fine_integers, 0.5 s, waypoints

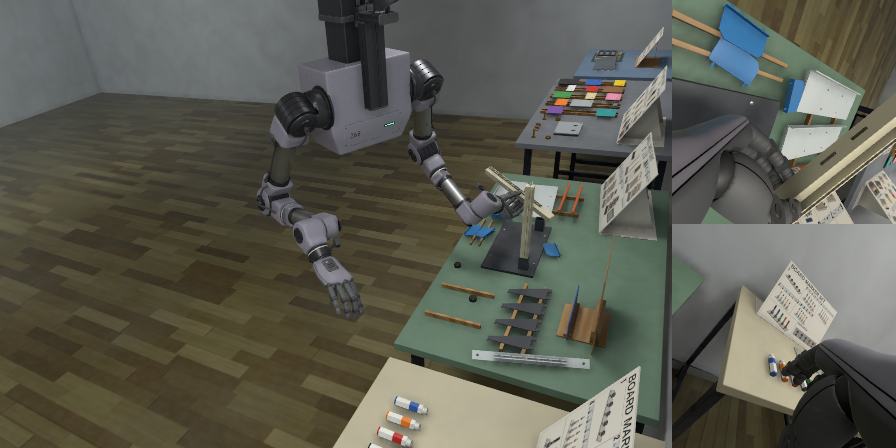R 351 -305 225, 26 -11 -96, 96 12 25, 96, tips 15 -12 123, 26 105 124, 5 106 125, -16 106 122, -40 102 103. L 138 570 172, 2 99 16, 35 -15 92, 14, tips 14 -31 124, 22 -61 124, 5 -60 125, -12 -59 121, -30 -58 109. Base. Camera 1336 -808 1095, -78 40 -49, 51 86 -10
35098,-30530,22509,19220,21307,1378,9600,1501,-1209,12305,2592,10546,12442,500,10636,12531,-1610,10622,12173,-3973,10204,10317,13775,57045,17225,-3575,-18501,-21778,1408,1442,-3125,12388,2169,-6076,12449,500,-5991,12509,-1187,-5937,12138,-3026,-5753,10944,0,0,0

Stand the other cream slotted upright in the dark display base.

35099,-30502,22476,19220,21306,1379,9600,1499,-1201,12307,2592,10539,12445,500,10631,12533,-1610,10615,12175,-3972,10200,10320,13706,61627,20122,-10251,-13508,-21965,3,1577,-5947,11281,2072,-4658,11912,500,-4808,11925,-1190,-5567,12031,-2996,-5812,10942,2,-14,0
